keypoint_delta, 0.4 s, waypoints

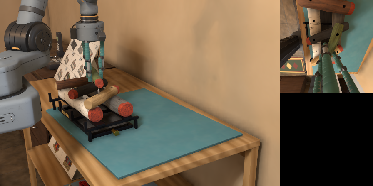R -183 367 1277, -1 100 0, 25 0 97, 42. Base. Camera 562, -1 32 95, 100 2 0

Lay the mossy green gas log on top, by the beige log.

R500503497502500509498499491 B500500500
